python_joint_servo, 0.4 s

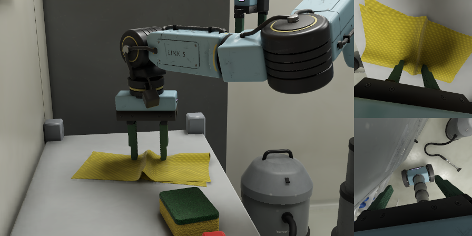R joints 88 13 -78 105 -89 102 -87, 357 12 1133, 0 0 -100, 0 -100 0, 110. L joints -38 71 32 108 74 -89 130, 281 539 975, -1 -1 -100, 83 55 -1, 46. Torso joints 390. Camera -294 1190 1314, 59 -76 -29, -79 -61 -1
right.servo_j([1.529, 0.219, -1.362, 1.841, -1.557, 1.774, -1.523])
right.gripper.move(0.110)
left.servo_j([-0.657, 1.235, 0.565, 1.883, 1.292, -1.548, 2.277])
left.gripper.move(0.046)
torso.move(0.390)

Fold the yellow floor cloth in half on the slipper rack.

right.servo_j([1.528, 0.220, -1.362, 1.840, -1.557, 1.774, -1.525])
left.servo_j([-0.714, 1.148, 0.708, 1.848, 1.260, -1.617, 2.113])
